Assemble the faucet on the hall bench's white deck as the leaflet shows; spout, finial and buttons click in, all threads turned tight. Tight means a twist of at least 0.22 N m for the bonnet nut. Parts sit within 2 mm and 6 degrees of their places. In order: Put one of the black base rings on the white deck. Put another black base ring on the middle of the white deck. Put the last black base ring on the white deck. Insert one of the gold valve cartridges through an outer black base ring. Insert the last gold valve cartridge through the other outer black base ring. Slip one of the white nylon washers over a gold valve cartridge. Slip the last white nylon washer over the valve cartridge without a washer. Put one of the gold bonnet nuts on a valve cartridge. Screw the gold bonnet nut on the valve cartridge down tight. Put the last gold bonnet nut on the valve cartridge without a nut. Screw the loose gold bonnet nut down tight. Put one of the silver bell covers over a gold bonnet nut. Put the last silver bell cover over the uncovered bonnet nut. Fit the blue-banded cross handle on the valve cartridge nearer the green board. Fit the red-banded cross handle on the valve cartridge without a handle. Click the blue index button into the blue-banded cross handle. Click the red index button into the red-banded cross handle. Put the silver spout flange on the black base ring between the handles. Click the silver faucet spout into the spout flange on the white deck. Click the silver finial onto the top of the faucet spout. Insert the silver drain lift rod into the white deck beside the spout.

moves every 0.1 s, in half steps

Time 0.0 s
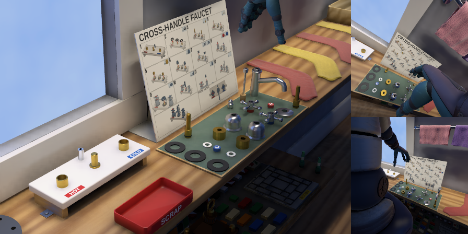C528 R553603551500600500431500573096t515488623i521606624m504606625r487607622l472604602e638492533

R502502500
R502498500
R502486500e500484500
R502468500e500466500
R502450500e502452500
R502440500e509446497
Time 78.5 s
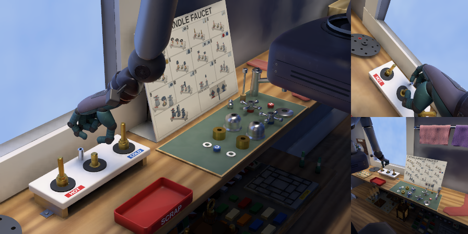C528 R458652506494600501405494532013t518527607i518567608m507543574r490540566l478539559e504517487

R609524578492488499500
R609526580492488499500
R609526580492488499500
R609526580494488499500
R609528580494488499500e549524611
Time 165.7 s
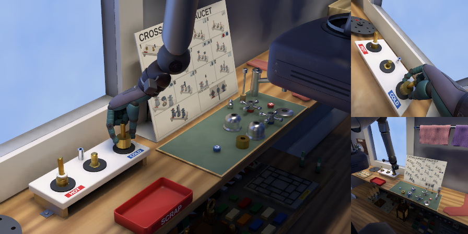C528 R471663531497600491402499522006t497532625i533561625m506545569r490541562l478541556e511527519

Rt509506500i494494498
Rt510505500
Rt511504500i493495498
Rt512505499i492495498
Rt513505498i491495497
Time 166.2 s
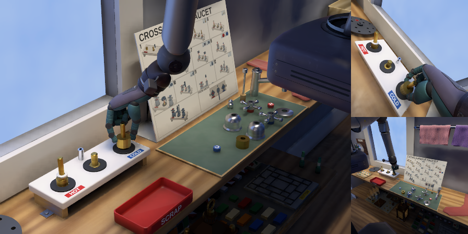C528 R470663531497600491402499521013t503528625i526566626m506545569r490541562l478541556e511527520

Rt514507497i492494497
Rt513508497i492492497
R502500500t512510497i494491498
hold
Rt504499500i498502500
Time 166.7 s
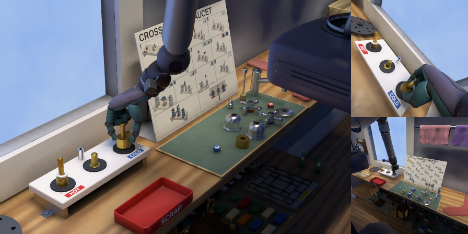C528 R470663531497600491402499521018t516525624i515570625m506545569r490541562l478541556e511527520

Rt502496500i499504500
Rt499496500i500504500
Rt492498500i507502500
Rt484502500i514497500
Rt481507500i518492500
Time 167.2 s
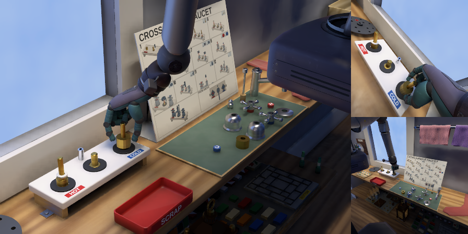C528 R470663531497600491402499522022t505522624i525572626m506545569r490541562l478541556e511527520

Rt486510500i513491500
Rt495510500i505491500
Rt504511500i497490499
Rt508511499i493489497
Rt509507500i494493498
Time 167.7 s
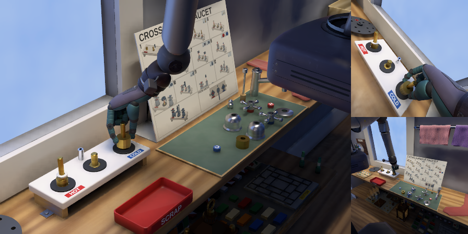C528 R470663531497600491402499522006t497532624i532561625m506545569r490541562l478541556e511527520

Rt509506500
Rt511505500i494495498
Rt512505499i493495498
Rt513505498i491495497
Rt514506498i491494498
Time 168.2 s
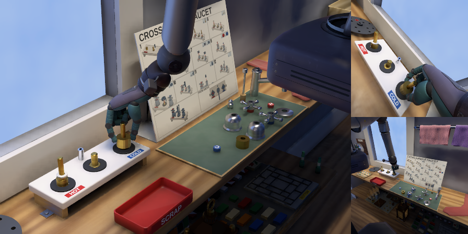C528 R470663531497600491402499521014t504527625i525567626m506545569r490541562l478541556e511527520

Rt513508498i491493498
Rt512509498i492492498
Rt510511497
Rt505500499i497501499
Rt503497499i499504500
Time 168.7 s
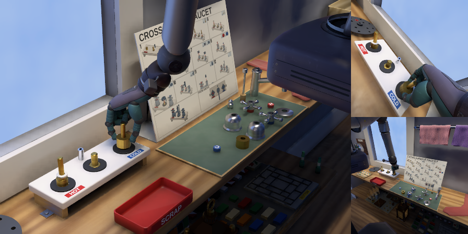C528 R470663531497600491402499521019t516524624i515571626m506545569r490541562l478541556e511527520

Rt501496500i499504500
Rt496497500i504503500
Rt487500500i512499500
Rt481506500i518494500
Rt482509500i516491500
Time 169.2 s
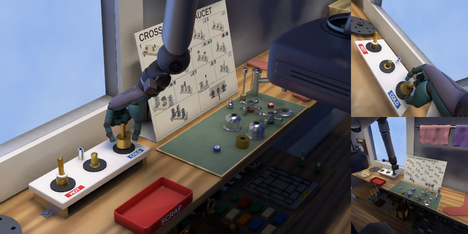C528 R470663531497600491402499522019t501523625i529570626m506545569r490541562l478541556e511527520

Rt491510500i508491500
Rt501511500i499490499
Rt508512500i494489498
Rt510507500i494492498
hold
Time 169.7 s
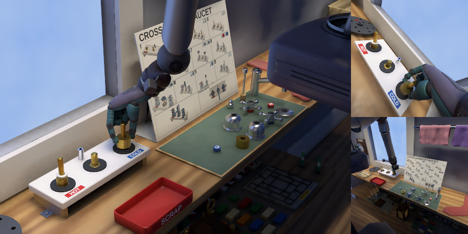C528 R470663531497600491402499522007t498532625i532562626m506545569r490541562l478541556e511527520

Rt510505500i494494498
Rt510505499i493495497
Rt511505499i492495498
Rt512506498i492494497
Rt513507498i492493497
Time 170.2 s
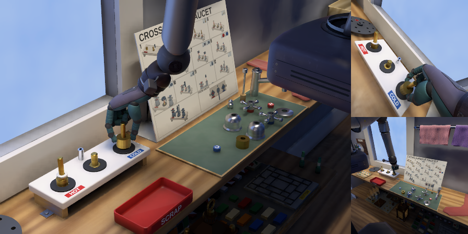C528 R470663531497600491402499521014t504527624i524567626m506545569r490541562l478541556e511527520

Rt513508498i493493498
Rt511509498i494492498
Rt506499500i496501500
Rt504497500i498503500
Rt502496500i499504500
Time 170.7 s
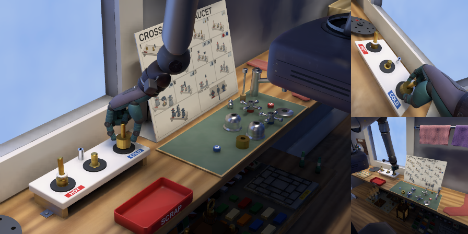C528 R470663531497600491402499521021t512523625i517572626m506545569r490541562l478541556e511527520

Rt499497500i502503500
R502502498t492500500i508500500
Rt486505500i514496500
Rt484509500i515492500
Rt490509499i509491499
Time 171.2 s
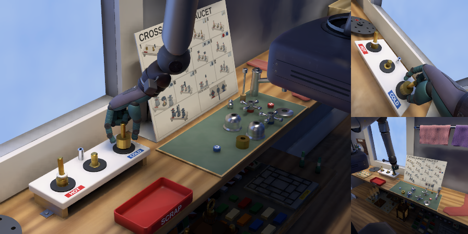C528 R470663531497600491402499522018t499525625i531570626m506545569r490541562l478541556e511527520

Rt499509500i502491499
Rt506510500i495490499
Rt508510500i493490498
Rt509506500i495493498
hold
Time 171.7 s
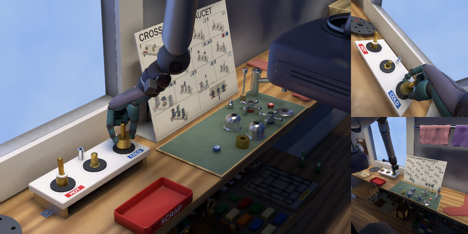C528 R471663531497600491402499522006t498532624i532562626m506545569r490541562l478541556e511527520

Ri496494498
Rt509505500i495494498
hold
Ri495494498
Rt510505500i495494498
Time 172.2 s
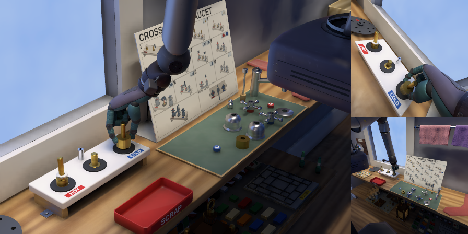C528 R471663531497600491402499521008t499531624i530563626m506545569r490541562l478541556e511527520

hold
hold
Rt501498500i500502500
Rt499496500i502504500
Rt499496500
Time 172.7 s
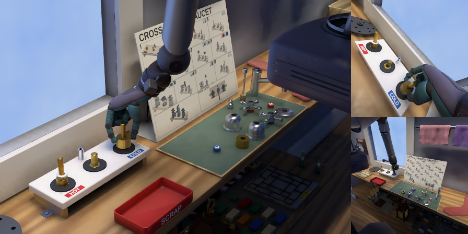C528 R471663531497600491402499521014t499528624i530567626m506545569r490541562l478541556e511527520

Rt498498500i503501500
Rt497501500i504499500
Rt495503500i504497500
Rt496504500i503497500
Rt501505500i500495499
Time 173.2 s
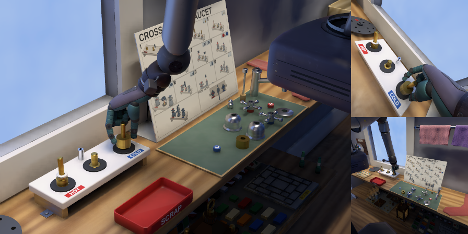C528 R471663531497600491402499522011t494529624i535565626m506545569r490541562l478541556e511527520

Rt506508500i496492499
Rt509510500i493490498
Rt509506500
hold
Ri495493498
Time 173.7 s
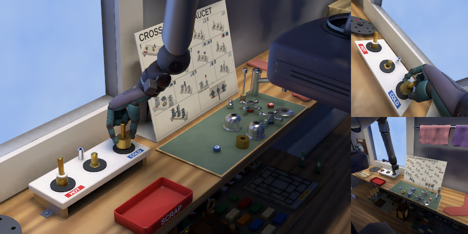C528 R471663531497600491402499521006t498532624i532562626m506545569r490541562l478541556e511527520

hold
Rt508505500
Ri496493498
Rt509505500
hold
Ri496494498
Rt506508500i495493498
Rt503504500i498497499
Rt499498501i502502500
Rt498496501i503504500
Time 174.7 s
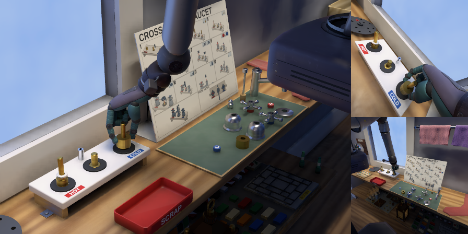C528 R471663531497600491402499521009t497530624i532564626m506545569r490541562l478541556e511527520

Rt501494500i499506500
Rt508492500i493508500
Rt514492500i486507500
Rt516494500i486505500
Rt499501500i501499500
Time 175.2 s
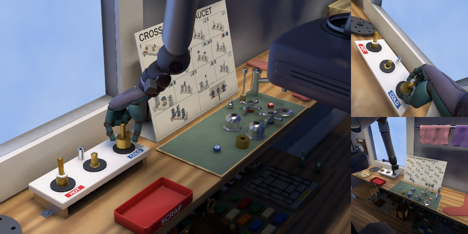C528 R471663531497600491402499522024t512521625i518574626m506545569r490541562l478541556e511527520

Rt503499500i497500500m500500502r500500502l500500501
Rt503498500i496500500r500498503l500500502
R500502500t507507499i493499499m500499505r500499503l501498504
R500502500498502500500i497495499r500499502
R498504502496504499500t501506500i499494500m500499503
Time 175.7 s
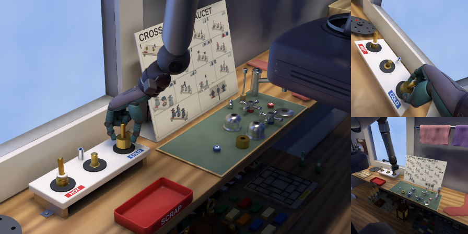C528 R471663531497600491402499522019t514524625i515572625m506544574r490540566l479539559e511527520

Rt501503499i500497499
R498504500498506500500t502519495i502484496m500500498r500501498l500500498
R500504500500514500500t504534487i504471489m500500497r500500497
R500502500500526500500t505541483i505465486m500500497l501500497
R500500500500534500500t506540483m500500497r500500497l501501497
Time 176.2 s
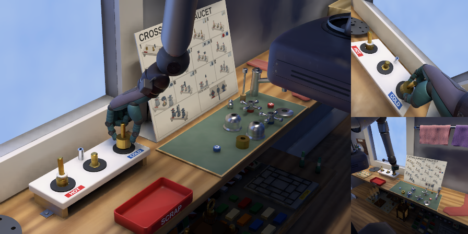C528 R470664531497599490406500533016t512525624i516569625m506544571r490540563l479539557e510527519

R500500500500538500500i506465485m500500497r500500497
R500502498502540500500t509540483m500500497r500500497l500500498
R500502498502540500500m500500497r500500497l500500498
R500502500502540500500
R500500500500540500500t512539483m500500497r500501497l500501498
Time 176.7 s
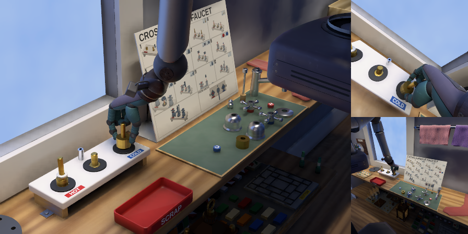C528 R470664531494599491419500559015t508526624i518568625m506544567r490540559l479540554e505527507

R500500500500540500500
R502500500502540500500t515539483m500500497l500501498
R502500500502540500500t516539483r499501499
R500500500502540500500
R500500500500540500500t517539483i503466485m500501499r499501499l500501499
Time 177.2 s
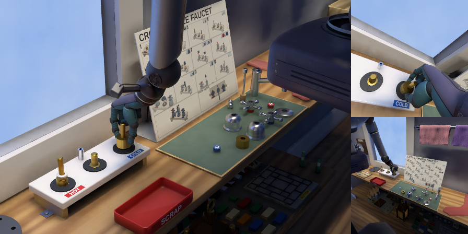C528 R470664531492599493437500578015t508527623i518568625m506544564r490541557l478541551e501528493

R500502500500540500500
R500502500500540500500
R500500500502540500500t518539482r500502499
R500500500502534500500
R500500500502526500500
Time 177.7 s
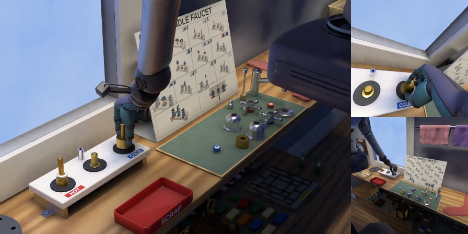C528 R470664531491599496463500593015t508527623i518568625m506545563r490543556l478542551e499532477

R500500500500520500500t520539482
R502500500500516500500
R502500500500516500500
R500500500500516500500
R502500500500516500500t520540482
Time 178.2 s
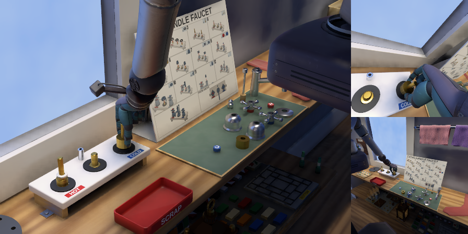C528 R470664531490599497472501596015t509527624i518568625m506545563r490543556l478542551e499536467

R502500500500516500500
R502500500502516502500
R502502500502516500500t521540481
R502500500500498500500
hold
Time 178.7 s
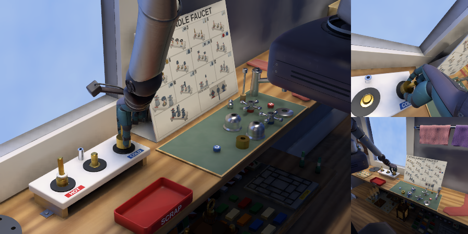C528 R470664531490599498478500597016t512526624i518569625m506545563r490543556l478542551e500541458

R502500502498494500500
hold
hold
Rt513527490i501475491
Rt503507499i500494499
Rt500499500i501501500
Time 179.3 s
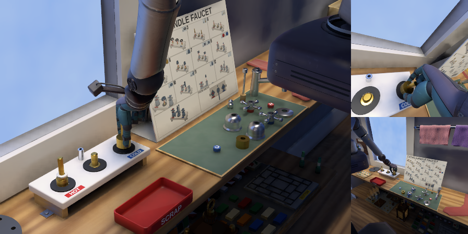C528 R470664531490599497475501597017t512525624i517569625m506545563r490543556l478542551e499537464

Rt500497500i501504500
Rt502492500i500507500m500500501r500499501l500500501
R502502500t503491500i498508500m500498504r500498504l500498504
Rt503495500i498504500m500497506r500499503l500499503
Rt502499500i498499500m500499510r500498506l501498505
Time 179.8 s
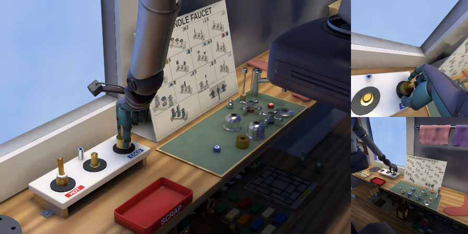C528 R470664531490599497476501597029t514516624i516578625m506542568r490542559l478541554e499538463

Rt501502500m500501509r500499504l501500503
Rm500501507r500500504l500500503
Rm500502507r500500502l500500502
Rr500500502
Rr500500502l501500501
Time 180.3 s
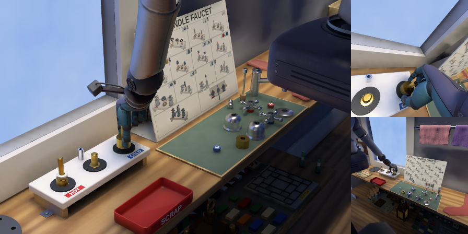C528 R470664531490599497477501597027t515518624i515575625m506544579r490541564l478540558e499538463

Rm500501501r500500502l501500501
Rm500501500
Rm500501499r500499501
Rl500499501
R504500503m500500499
Rm500500499
Rm500500498
Rm500499498
Rm500499498
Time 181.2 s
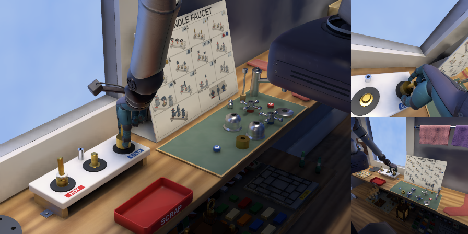C528 R471664531490599497477501597027t515518624i515575625m506545577r490540566l478539560e499538463

Rt500498500i499502500
R502500500m500499498
R502498500i500502500
R502490500
R502482500
R506468501
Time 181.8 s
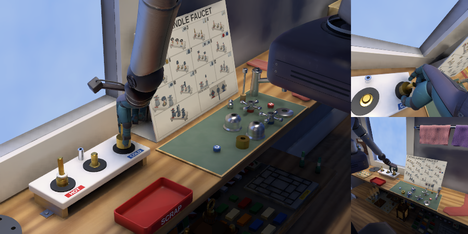C528 R471662531490599497477501597029t515516624i515577625m506544574r490540566l478539560e499536463

R512454502
R531450509500498500500
R554456517500496500500
R581472527500494500500e513424607
R602488532500494500500e515444624
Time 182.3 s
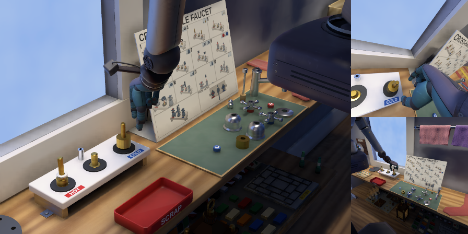C528 R481652535491600497474500597029t515516624i515577625m506544574r490540566l479539560e502522473

R614504534500492500500e516466630
R618514533500492502500e518488630
R620522533500492502500e517508622
R620526533498494502500
R620528533498494500500
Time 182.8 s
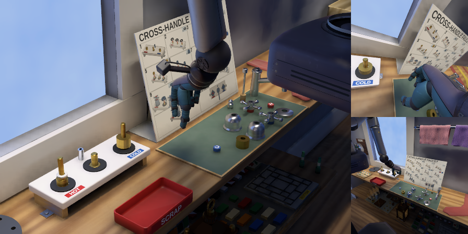C528 R504655541490599497469500595029t515516624i515577625m506544574r490540566l479539560e505520501

R618530535500492500500
R620532535500492500500
R620532535500492500500
R616532534500494500500e533562588
R608532531500494500500e536568579
